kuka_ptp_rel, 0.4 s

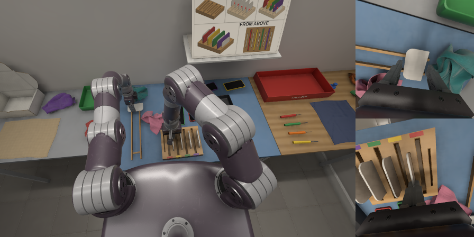R joints -33 47 29 95 1 8 29, 361 11 862, 1 1 -100, -7 100 1, 3. L joints 7 96 -26 66 0 43 -91, 591 253 844, 0 1 -100, 100 10 0, 64. Torso joints 812. Base. Head -3 60. Camera 10 -2 1671, 49 -3 -87, -5 -100 0

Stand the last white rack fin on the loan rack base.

R: PTP_REL {A1 0.11, A2 -0.07, A3 0.03, A4 0.09, A5 -0.07, A6 0.00, A7 -0.04}
R: GRIP(17.8)
L: PTP_REL {A1 -0.15, A2 1.01, A3 0.34, A4 -1.38, A5 0.01, A6 0.04, A7 0.15}
